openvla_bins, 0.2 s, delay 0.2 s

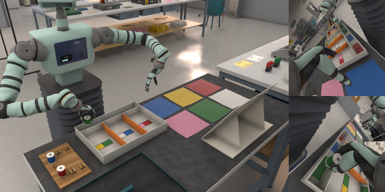R -309 128 1325, 1 87 50, 76 -32 56, 29, tips 12 19 104, 18 60 105, 4 60 105. L 44 -58 1467, 0 87 49, 60 -40 70, 81, tips 13 10 103, 18 -89 104, 3 -89 105. Base. Camera 856, 0 -87 -50

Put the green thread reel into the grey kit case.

128 131 129 128 128 128 44 128 128 128 128 128 128 128 128 128 128 128 128 128 128 128 255 128 128 128 128 128 128 128 128 128 128 128 128
